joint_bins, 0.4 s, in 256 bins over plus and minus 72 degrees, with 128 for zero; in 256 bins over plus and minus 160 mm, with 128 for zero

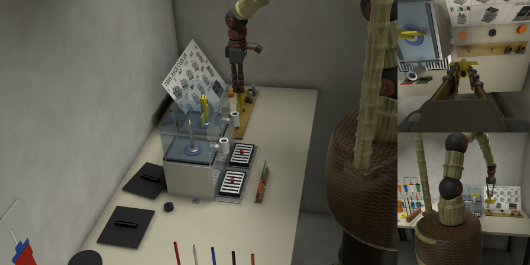R joints -14 17 31 87 0 45 -25, 603 140 237, 1 0 -100, 62 -78 0, 22. Torso joints 341. Base. Camera -666 1104 1164, 70 -42 -58, -57 -82 -10

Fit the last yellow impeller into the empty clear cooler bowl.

123 115 124 135 128 138 133 33 128 128 128 128
